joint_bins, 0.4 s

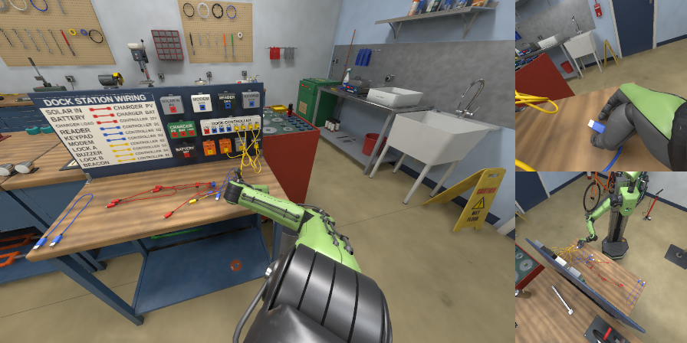R joints 2 53 100 -108 163, 400 -604 15, 48 -59 -65, -84 -53 -13, 17, tips 15 24 124, 16 69 125, 6 44 74, -10 40 66. Torso joints 664. Base. Head -60 36. Camera 94 -76 556, 41 -70 -58, -86 -50 0

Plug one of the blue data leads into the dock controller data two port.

129 126 127 128 127 0 129 144 124 130 113 123 128 128 126 128 128 126 128 128 128 128 128 128
